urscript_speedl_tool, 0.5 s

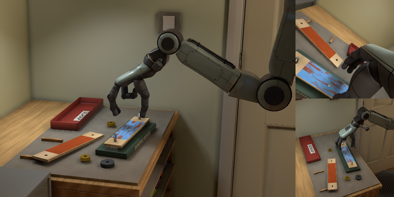R -51 454 1479, 0 100 1, -95 0 30, 68, tips 19 12 148, 31 100 150, 8 100 150, -13 48 79. Camera 1407, 0 27 96, 100 -2 0

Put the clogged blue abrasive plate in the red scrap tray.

speedl(in_tool([0.137, -0.006, 0.011, 0.00, 0.00, 0.00]), a=5)
rq_move(104)
set_thumb([0.000, 0.000, 0.000])
set_index([0.000, 0.000, 0.000])
set_middle([0.000, 0.000, 0.000])
set_ring([0.000, 0.000, 0.000])
